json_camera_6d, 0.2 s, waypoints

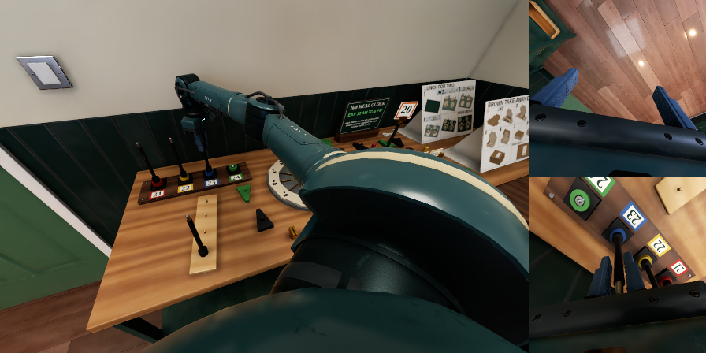R -232 -113 675, -1 77 64, -25 62 -75, 19. L -473 393 -32, -1 77 64, -50 55 -66, 110. Base. Head -53 40. Camera 501, 0 -77 -64
{"right": {"position": [-0.232, -0.113, 0.675], "rotation": [0.969, 0.167, -0.180, -0.245, 0.617, -0.748], "gripper": 0.019}, "left": {"position": [-0.473, 0.393, -0.032], "rotation": [0.864, 0.327, -0.382, -0.503, 0.554, -0.663], "gripper": 0.110}, "base": [0.000, 0.000, 0.000], "head": [-0.924, 0.699]}

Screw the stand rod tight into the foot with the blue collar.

{"right": {"position": [-0.232, -0.113, 0.675], "rotation": [0.968, -0.152, 0.198, 0.249, 0.623, -0.742], "gripper": 0.019}, "left": {"position": [-0.473, 0.393, -0.032], "rotation": [0.864, 0.327, -0.382, -0.503, 0.554, -0.663], "gripper": 0.110}, "base": [0.000, 0.000, 0.000], "head": [-0.924, 0.699]}
